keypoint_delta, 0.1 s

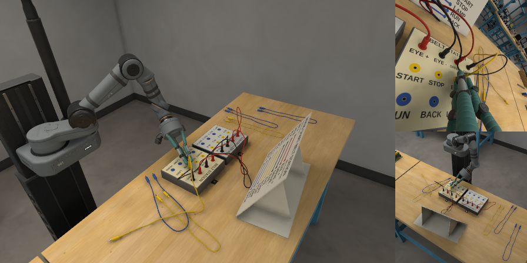R -84 756 893, 43 52 -74, 25 -85 -46, 14. Base. Camera 832, -3 56 83, 100 5 0

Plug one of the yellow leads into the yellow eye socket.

R506486489490518516486545524 B500500500
